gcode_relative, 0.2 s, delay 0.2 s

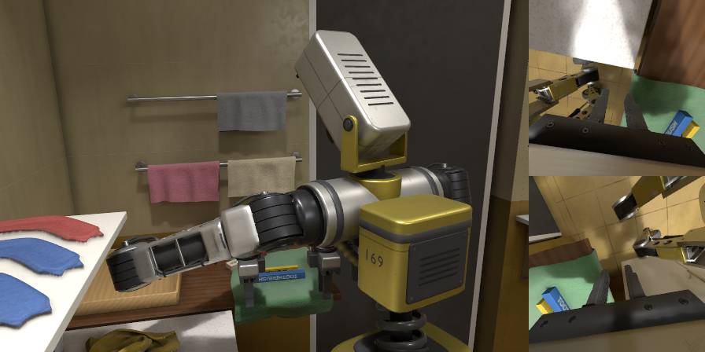R 232 -14 41, 0 1 -100, -96 30 0, 28. L 291 180 41, 0 0 -100, 95 -30 0, 28. Base. Camera -528 501 571, 89 -41 -23, -42 -91 -3

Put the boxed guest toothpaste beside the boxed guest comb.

T1 G91 G1 X6.6 Y-10.8 Z5.8 A-0.3 B0.0 C0.0 S31.2
T2 G91 G1 X9.8 Y-3.4 Z5.8
